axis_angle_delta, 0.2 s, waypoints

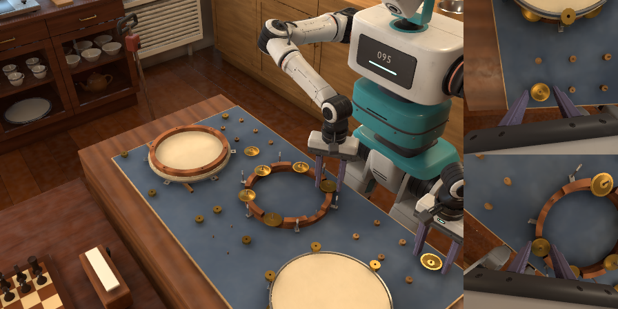R 373 61 44, 0 0 -100, 60 -80 0, 49. L 343 399 32, 0 0 -100, 13 -99 0, 64. Base. Camera 1104 763 953, -40 -67 -62, -84 54 -5

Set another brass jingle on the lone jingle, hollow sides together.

right position: 0.0 0.0 -0.3; rotation: 0.84 -0.54 0.06 0.1; gripper: 4.3
left position: 0.0 0.0 -0.1
base: 0.0 0.0 0.0
